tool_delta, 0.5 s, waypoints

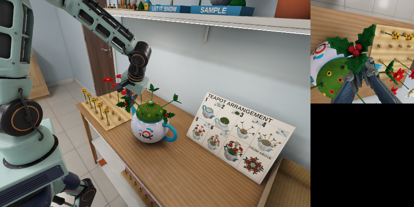R -109 383 597, -23 91 34, -88 -34 34, 2. Base. Camera 666, 2 53 84, 100 -4 0

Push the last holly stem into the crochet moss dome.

R521462511510494558498 B500500500
